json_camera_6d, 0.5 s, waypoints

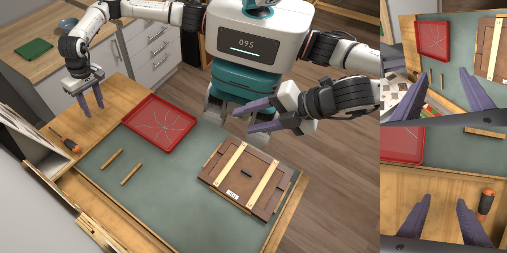R -356 -63 903, -4 65 76, -59 59 -54, 49. L 148 -15 657, -62 17 77, 65 66 38, 58. Base. Camera 798, -2 -59 -81
{"right": {"position": [-0.356, -0.063, 0.903], "rotation": [0.803, 0.475, -0.360, -0.594, 0.593, -0.543], "gripper": 0.049}, "left": {"position": [0.148, -0.015, 0.657], "rotation": [0.439, -0.733, 0.520, 0.652, 0.658, 0.377], "gripper": 0.058}, "base": [0.000, 0.000, 0.000]}

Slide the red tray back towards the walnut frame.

{"right": {"position": [-0.233, -0.115, 0.915], "rotation": [0.804, 0.465, -0.370, -0.594, 0.646, -0.479], "gripper": 0.110}, "left": {"position": [0.148, -0.015, 0.658], "rotation": [0.435, -0.732, 0.524, 0.653, 0.657, 0.376], "gripper": 0.058}, "base": [0.000, 0.000, 0.000]}
